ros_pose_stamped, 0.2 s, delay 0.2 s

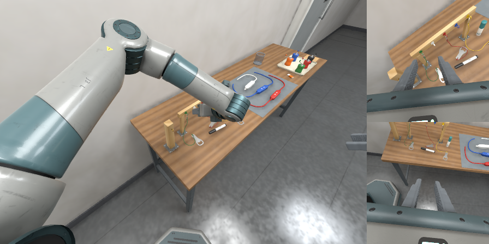R 436 -487 376, 46 46 -76, 70 -71 0, 36. L 636 -28 265, 62 34 -70, 32 -93 -17, 56. Base. Camera 132 4 756, 66 7 -75, 10 -100 0
right_pose: {position: {x: 0.4359, y: -0.4868, z: 0.3757}, orientation: {x: -0.869, y: -0.356, z: -0.318, w: 0.132}}
right_gripper: {position: 0.0364}
left_pose: {position: {x: 0.6355, y: -0.0282, z: 0.2653}, orientation: {x: -0.915, y: -0.118, z: -0.358, w: 0.140}}
left_gripper: {position: 0.0563}
base: {forward: 0.0000, left: 0.0000, turn_left: 0.000}

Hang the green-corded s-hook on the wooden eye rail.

right_pose: {position: {x: 0.4360, y: -0.4870, z: 0.3755}, orientation: {x: -0.869, y: -0.356, z: -0.318, w: 0.132}}
left_pose: {position: {x: 0.6308, y: -0.0353, z: 0.2788}, orientation: {x: -0.925, y: -0.118, z: -0.335, w: 0.133}}
base: {forward: -0.0001, left: 0.0001, turn_left: 0.000}
